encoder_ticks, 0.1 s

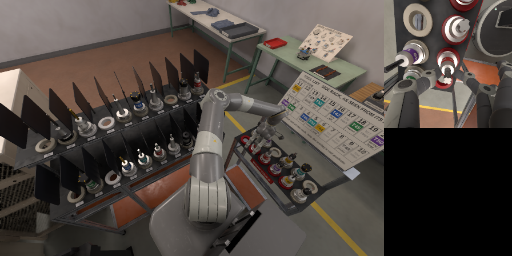R joints 43 86 -68 84 -73 -81 -11, 143 -616 959, 0 0 -100, 1 100 0, 27, tips 0 -26 176, 30 109 169, 0 24 178, -30 109 169. Torso joints 979. Base. Head -40 52. Camera -2 108 1842, 47 -40 -79, -64 -77 0
2537,3030,1276,2999,1215,1124,1926,27,0,-26,176,30,109,169,0,24,178,-30,109,169,979,0,0,2048,1592,2640

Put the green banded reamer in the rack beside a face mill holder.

2535,3021,1272,3003,1210,1119,1928,28,0,-27,176,30,123,159,0,25,178,-30,122,159,979,0,0,2048,1592,2640
